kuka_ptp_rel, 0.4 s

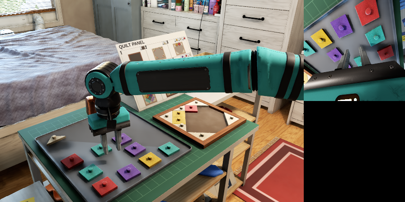R joints -33 14 86 0 79 43, 685 402 923, 0 -1 -100, 18 98 -1, 30. Camera 92 699 1411, 71 -54 -45, -61 -79 -1

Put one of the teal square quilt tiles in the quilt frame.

PTP_REL {A1 -3.50, A2 3.22, A3 -3.42, A4 -0.02, A5 0.17, A6 0.42}
